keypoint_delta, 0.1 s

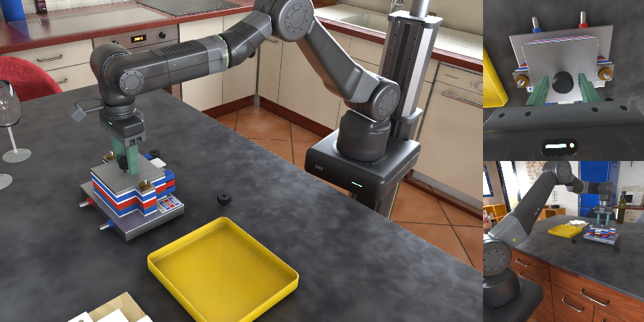R -237 511 791, 0 100 0, -66 0 75, 50. Base. Camera 628, 2 53 85, 100 -4 0

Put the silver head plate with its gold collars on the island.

R500500500467500537534500462 B500500500
